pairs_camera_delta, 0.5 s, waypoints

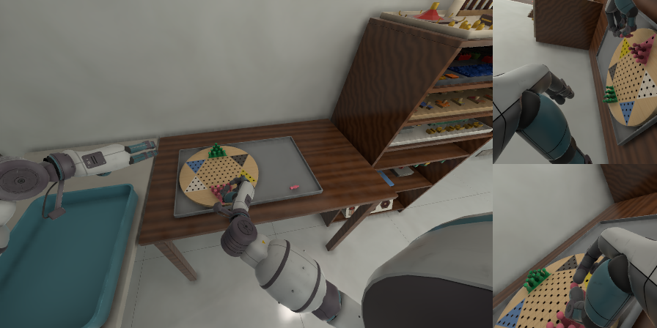R -70 85 730, -56 -17 81, 73 -56 39, 0, tips 24 44 133, 28 71 135, 9 56 78. L -373 -17 594, -10 -9 99, -92 38 -6, 119, tips 21 14 152, 30 -130 154, 6 -130 154. Base. Camera 685, 0 -69 -72

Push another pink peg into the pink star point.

R: position x=+100 y=-24 z=+23 rotation rx=-15.0 ry=+22.1 rz=-37.6 thumb thumb_x=+1 thumb_y=+8 thumb_z=-4 index index_x=+1 index_y=-8 index_z=-4 middle middle_x=+0 middle_y=+0 middle_z=+1 | L: position x=+1 y=-1 z=+1 rotation rx=-0.1 ry=-0.3 rz=-0.4 thumb thumb_x=+0 thumb_y=+0 thumb_z=+0 index index_x=+0 index_y=+0 index_z=+0 middle middle_x=+0 middle_y=+0 middle_z=+0 | base forward=+0 left=+0 turn_left=+0.0
